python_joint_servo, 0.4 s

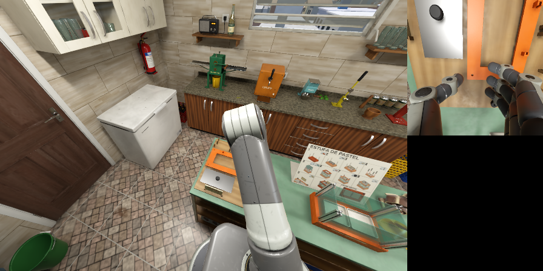R joints -40 47 -36 110 38 44 -37, 566 103 119, 2 4 -100, 100 -4 2, 47, tips 0 -36 176, 30 34 178, 0 34 178, -30 34 178. Torso joints 923. Base. Camera 16 184 934, 66 24 -72, 34 -94 0
arm.servo_j([-0.692, 0.820, -0.630, 1.926, 0.662, 0.764, -0.652])
arm.gripper.move(0.047)
arm.move_thumb(0.000, -0.036, 0.176)
arm.move_index(0.030, 0.034, 0.178)
arm.move_middle(0.000, 0.034, 0.178)
arm.move_ring(-0.030, 0.034, 0.178)
torso.move(0.923)
base.move(0.000, 0.000, 0.000)

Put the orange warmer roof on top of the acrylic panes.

arm.servo_j([-0.839, 0.932, -0.615, 1.804, 0.645, 0.794, -0.447])
